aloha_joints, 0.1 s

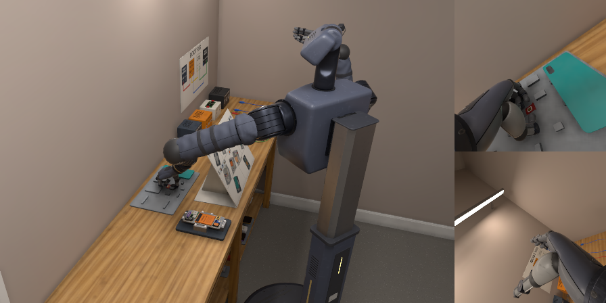R joints 34 34 18 130 48 -68 97, 527 -295 632, 63 77 11, 77 -64 5, 96, tips 15 -12 123, 21 106 124, 4 106 125, -13 107 122, -28 104 102. L joints 55 48 -95 82 22 -59 111, 562 350 4, 6 -2 -100, -74 -67 -3, 15, tips 17 -26 107, 17 -68 108, 6 -43 74, -10 -40 66, -22 -39 60. Torso joints 828. Base. Camera -921 1058 1135, 71 -49 -50, -55 -83 4
[0.955, 0.833, -1.659, 1.439, 0.381, -1.034, 1.931, 0.15, 0.017, -0.026, 0.107, 0.017, -0.068, 0.108, 0.006, -0.043, 0.074, -0.010, -0.040, 0.066, -0.022, -0.039, 0.060, 0.596, 0.585, 0.320, 2.263, 0.834, -1.191, 1.697, 1.00, 0.015, -0.012, 0.123, 0.021, 0.106, 0.124, 0.004, 0.106, 0.125, -0.013, 0.107, 0.122, -0.028, 0.104, 0.102, 0.828, 0.000, 0.000, 0.000]

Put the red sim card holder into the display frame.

[0.955, 0.833, -1.659, 1.440, 0.381, -1.034, 1.931, 0.08, 0.018, -0.031, 0.107, 0.018, -0.063, 0.108, 0.006, -0.044, 0.075, -0.010, -0.040, 0.067, -0.022, -0.039, 0.060, 0.596, 0.585, 0.320, 2.264, 0.835, -1.191, 1.697, 1.00, 0.015, -0.012, 0.123, 0.021, 0.106, 0.124, 0.004, 0.106, 0.125, -0.013, 0.107, 0.122, -0.028, 0.104, 0.102, 0.828, 0.000, 0.000, 0.000]
